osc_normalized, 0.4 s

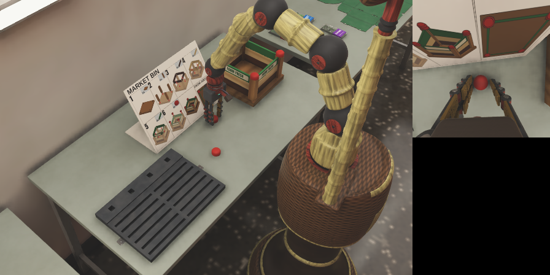R 576 -111 845, 0 0 -100, -25 -97 0, 47. Base. Camera -118 1140 2306, 34 -57 -75, -86 -50 0

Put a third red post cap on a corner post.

[0.000, 0.000, 0.000, 0.000, 0.000, 0.000, 0.64, 0.000, 0.000, 0.000]
